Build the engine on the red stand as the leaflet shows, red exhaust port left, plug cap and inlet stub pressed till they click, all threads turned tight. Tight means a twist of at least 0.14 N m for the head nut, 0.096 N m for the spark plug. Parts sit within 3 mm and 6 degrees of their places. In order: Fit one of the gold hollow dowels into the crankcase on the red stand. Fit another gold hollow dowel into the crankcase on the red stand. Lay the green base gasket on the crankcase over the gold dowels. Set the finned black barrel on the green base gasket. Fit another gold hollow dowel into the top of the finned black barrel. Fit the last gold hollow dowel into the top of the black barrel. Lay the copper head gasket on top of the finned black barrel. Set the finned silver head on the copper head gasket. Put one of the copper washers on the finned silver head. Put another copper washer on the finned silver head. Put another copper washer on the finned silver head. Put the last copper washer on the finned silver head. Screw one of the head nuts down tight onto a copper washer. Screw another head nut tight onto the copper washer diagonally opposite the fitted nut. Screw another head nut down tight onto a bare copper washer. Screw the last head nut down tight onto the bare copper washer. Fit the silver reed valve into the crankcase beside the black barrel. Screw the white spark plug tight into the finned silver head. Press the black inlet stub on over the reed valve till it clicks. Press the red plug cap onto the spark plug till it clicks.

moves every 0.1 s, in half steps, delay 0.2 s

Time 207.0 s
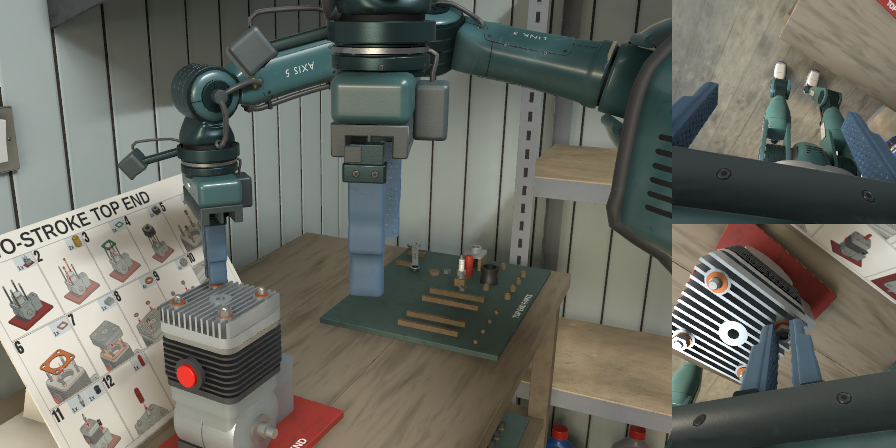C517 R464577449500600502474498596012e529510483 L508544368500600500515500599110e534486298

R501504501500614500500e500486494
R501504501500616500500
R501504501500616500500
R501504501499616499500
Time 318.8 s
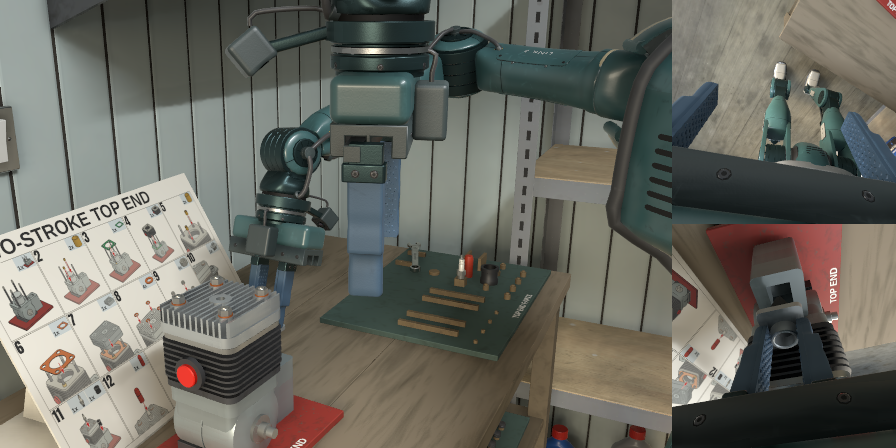C517 R477597455484595473587501451023e544520510 L508544368500600500515500599110e534486298

R500504500501500499500
R500510500
R500512500
R500512503
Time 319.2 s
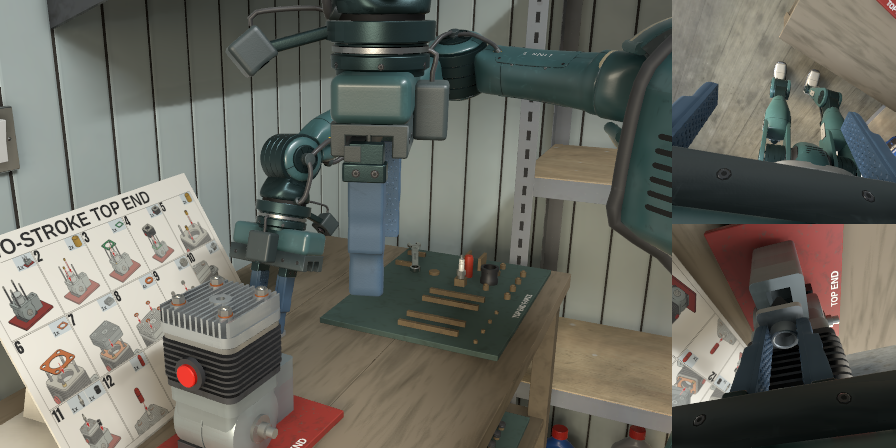C517 R477598455485595474587500451023e544521510 L508544368500600500515500599110e534486298

R500510503
R500508500
R500504500
hold
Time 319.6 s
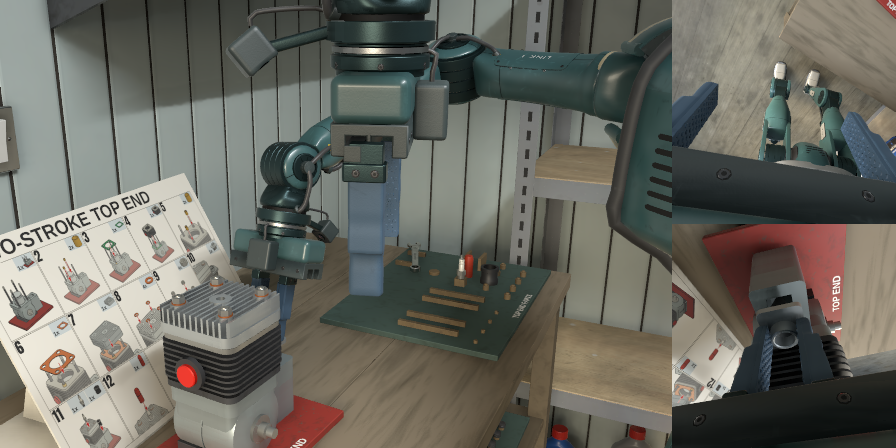C517 R477601456485595474587500451023e543522510 L508544368500600500515500599110e534486298

hold
hold
R500506500
R500514500
R500518500
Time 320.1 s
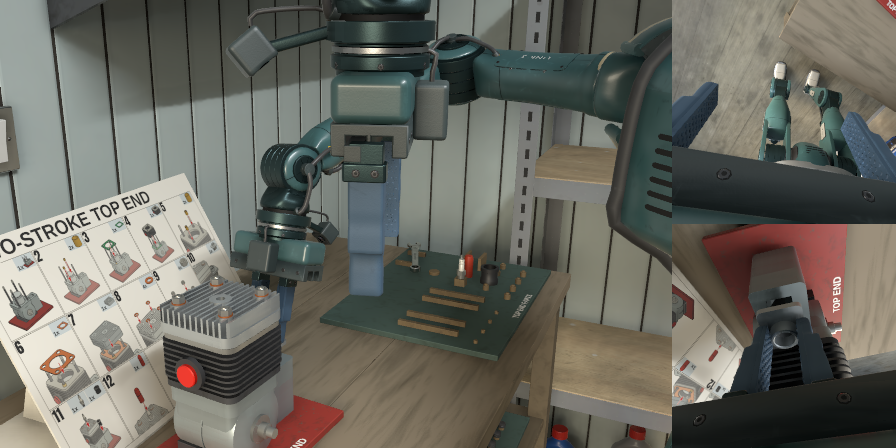C517 R477601455485595474587500451023e543522510 L508544368500600500515500599110e534486298

R500516500
R500512500
R500508500
R500506500
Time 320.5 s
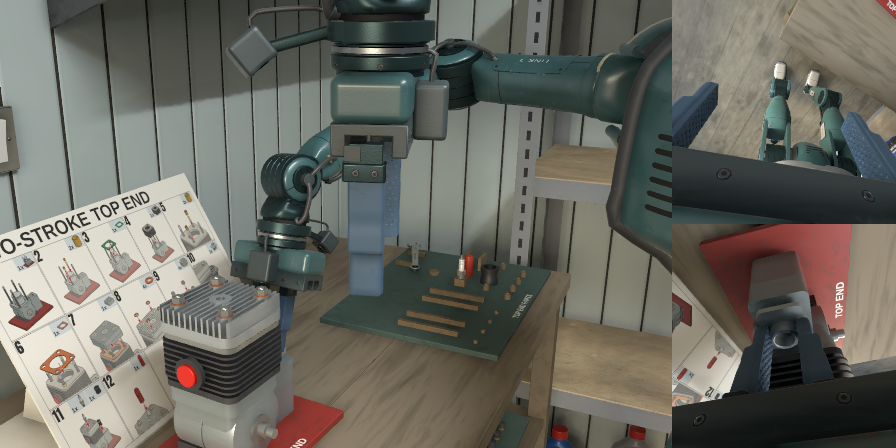C517 R477604456485595474587500451023e543524509 L508544368500600500515500599110e534486298

R500506500
hold
R500502500
hold
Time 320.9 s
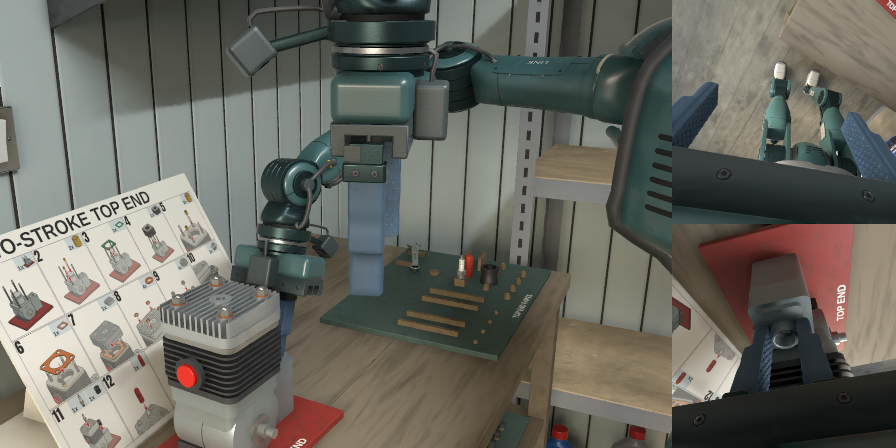C517 R477606456485595474587501451023e543525509 L508544368500600500515500599110e534486298

hold
R501502499500500500510
hold
hold
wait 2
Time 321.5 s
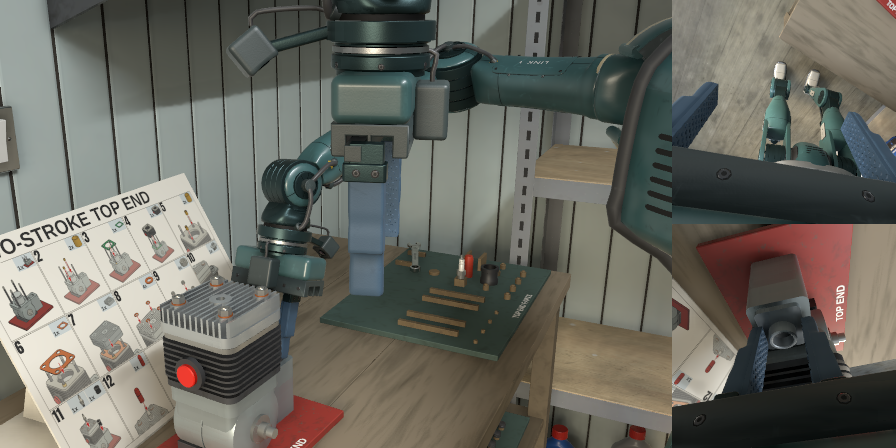C517 R478606455485595474587501451032e543525509 L508544368500600500515500599110e534486298

hold
R499480501
R501462504500498500500
R515460522501486499500e521476519
R536476546504470499500e533484532
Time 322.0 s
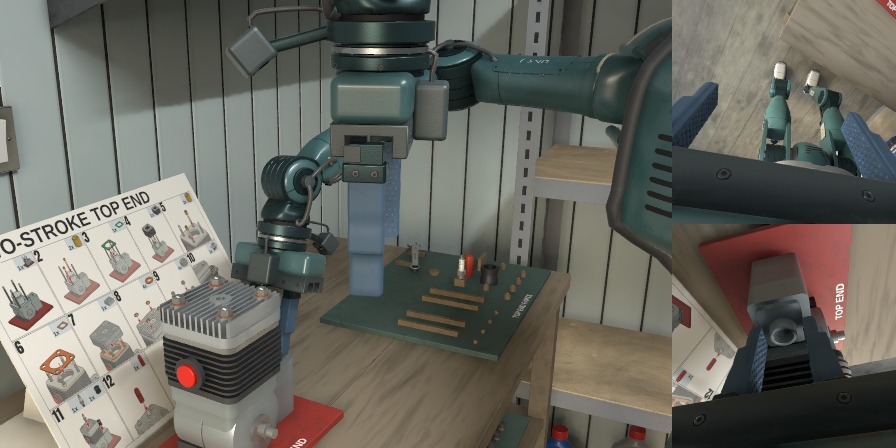C517 R478605456485595474587500451033e543524509 L508544368500600500515500599110e534486298

R556488574506452500500e548492545
R570498591506438500500e560500551
R580504601507430499500
R581504605508426500500
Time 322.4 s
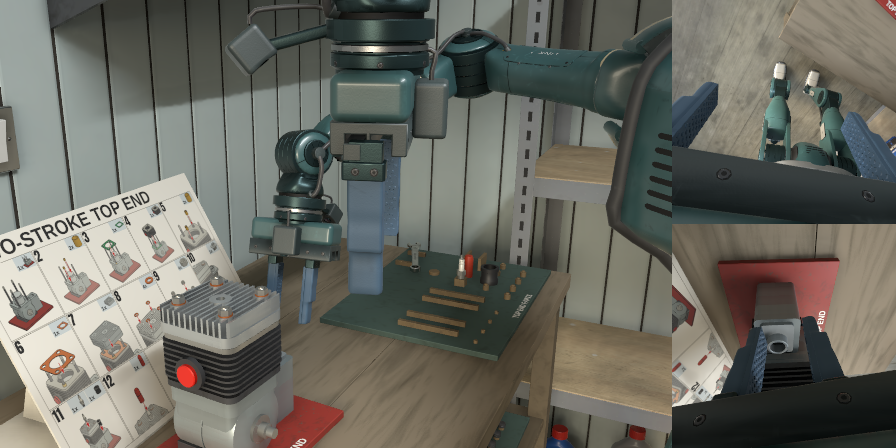C517 R486599467492596474597501475033e550520516 L508544368500600500515500599110e534485298

R579504607510424502500
R579504607510424502500
R579502609508424503500
R579502609507426504497
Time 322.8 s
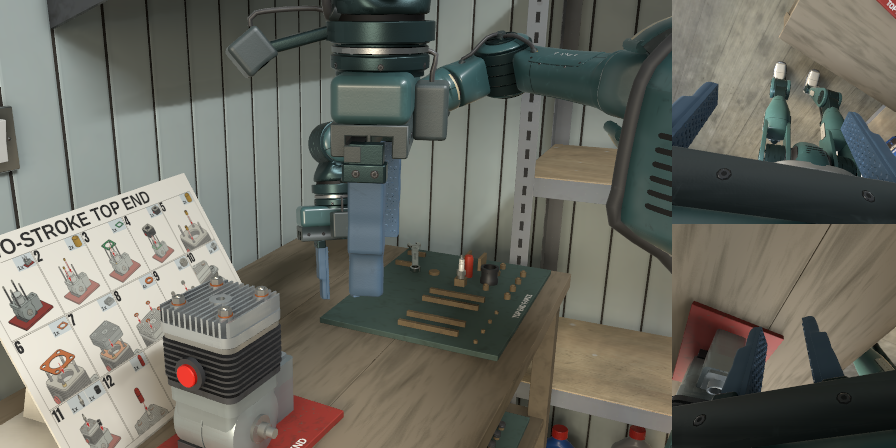C517 R504600489505598479596501529033e565522526 L508544368500600500515500599110e534486298

R578504608508426506500
R577504609508424506500
R577504609507424507500
R575502608504426507500
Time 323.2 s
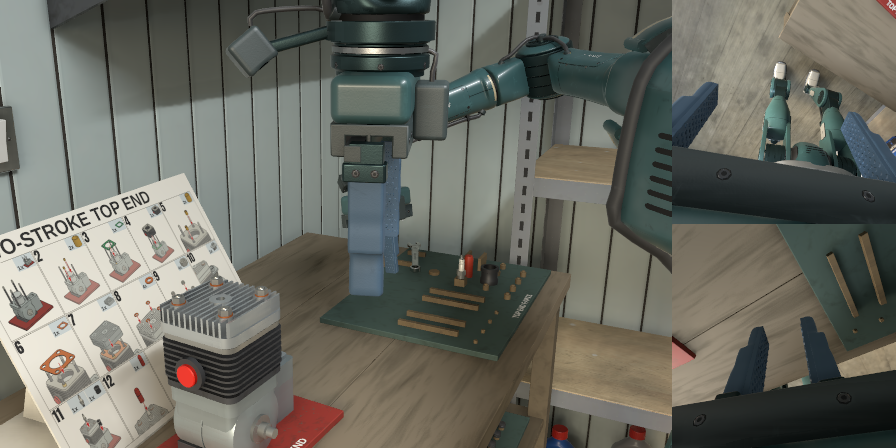C517 R521600512511599489567501574030e582523533 L508544368500600500515500599110e534486298

R574504606504426507500
R572504608505424509500
R574504606503424509500
R574504606501426507500e575516486
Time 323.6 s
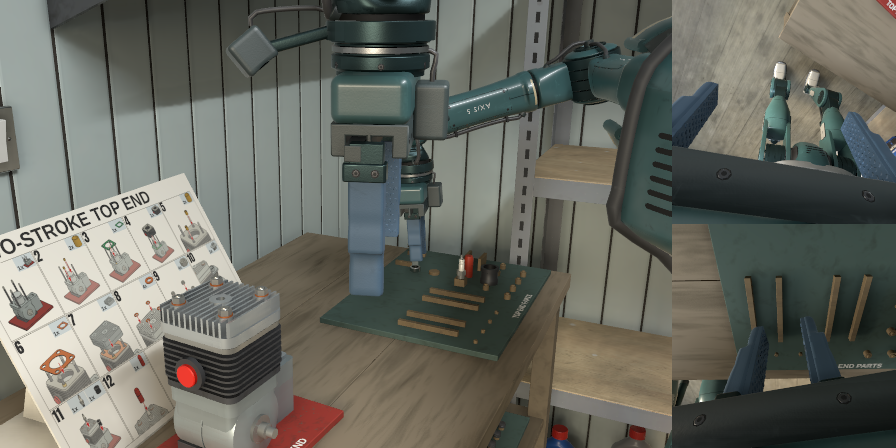C517 R537601535509600498519500598030e602526535 L508544368500600500515500599110e534486298

R572504605501428507500e564518486
R566508598500430508500e551516487
R555518578500444506500
R541530558500460503500
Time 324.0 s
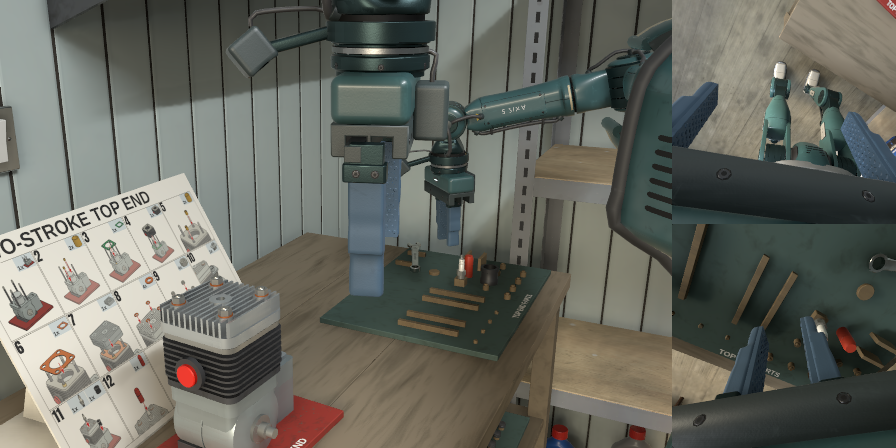C517 R551602555505600501472500596030e618529533 L508544368500600500515500599110e534486298

R522536532
R507534510500492500500
R499520501
R500508500
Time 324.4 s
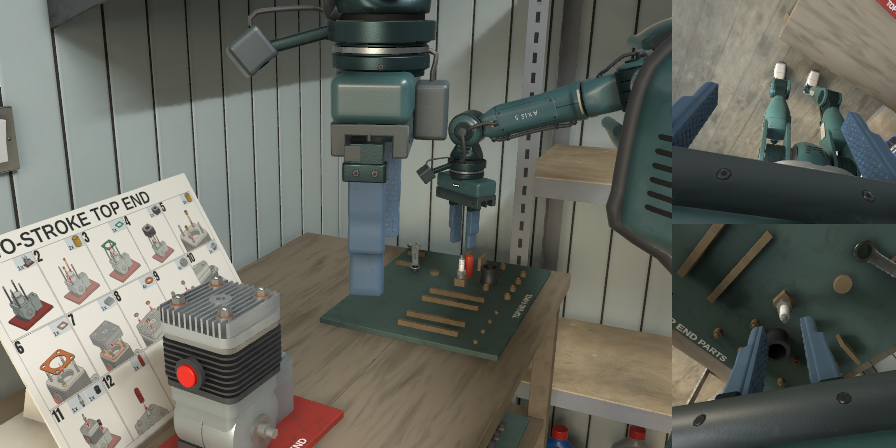C517 R560608568501600501445500583030e622530532 L508544368500600500515500599110e534486298

hold
hold
R499512499500502500500
R499526499
R500536500
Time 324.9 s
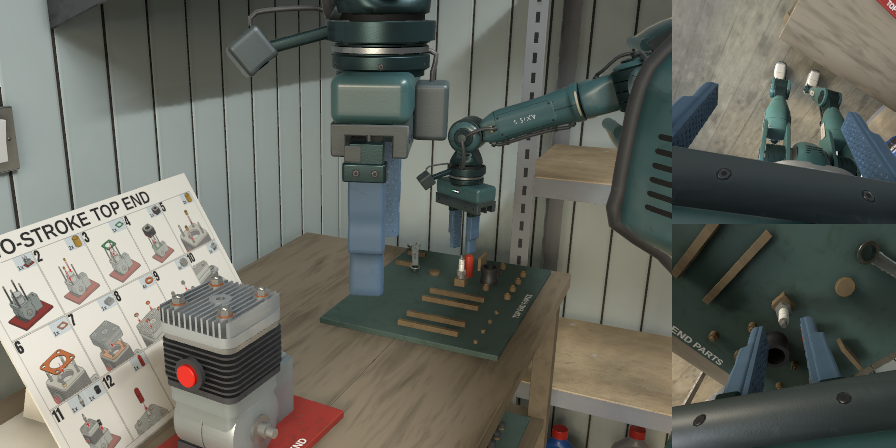C517 R560610568501600501444500583030e621529532 L508544368500600500515500599110e534486298

R500540500499500501500
R501538499
R500534500
R500528500
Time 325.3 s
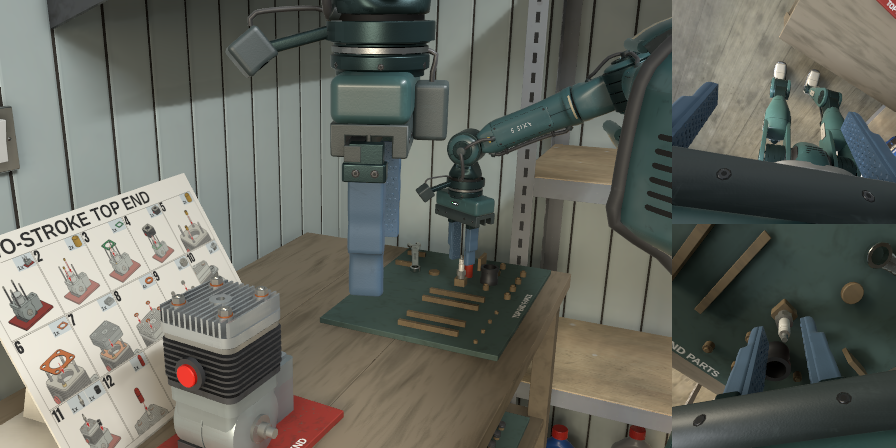C517 R560617568501600500445500583030e617529533 L508544368500600500515500599110e534486298

R499520499
hold
hold
hold
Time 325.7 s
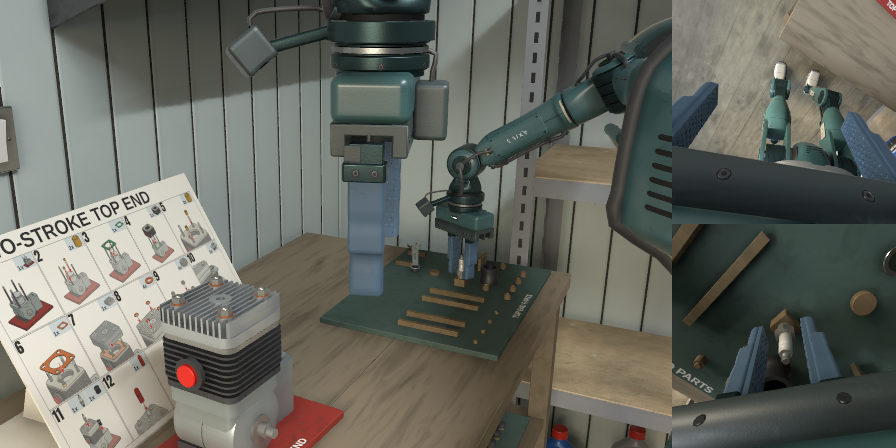C517 R560623568501600500445500583030e614529534 L508544368500600500515500599110e534486298

R500500500500500500470
hold
hold
hold
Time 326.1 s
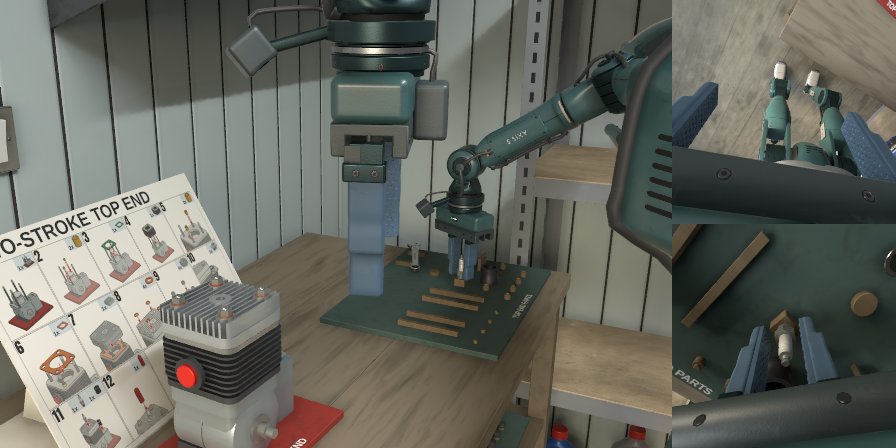C517 R560623568501600500445500583028e614529534 L508544368500600500515500599110e534486298

hold
hold
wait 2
R500482500
R499464499
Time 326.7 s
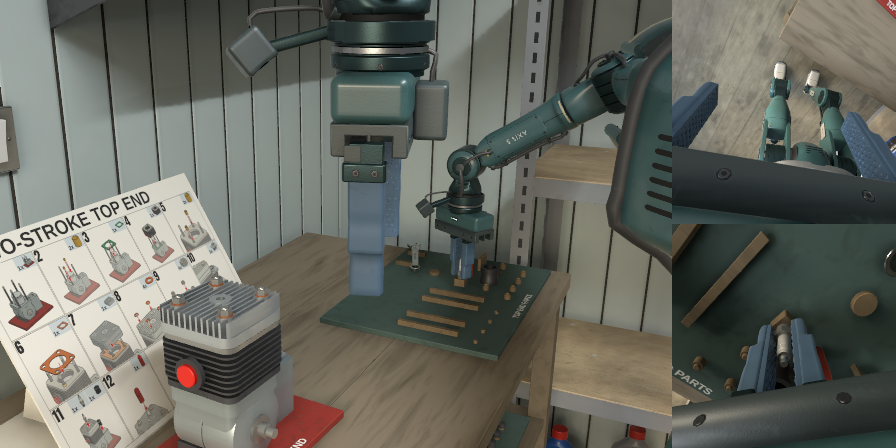C517 R560623568501600500445500583015e614529534 L508544368500600500515500599110e534486298

R495456491500494500500
R485458478500486500500
R470460460500474500500
R458462441500462500500
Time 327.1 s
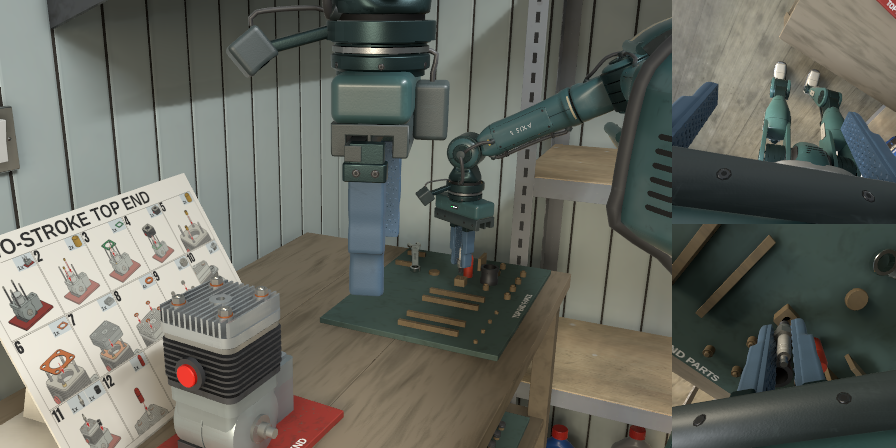C517 R560616566501600500442500582015e617529533 L508544368500600500515500599110e534486298

R447458424500450500500
R438454412500442500500
R434452405500440500500
R434452405500438500500
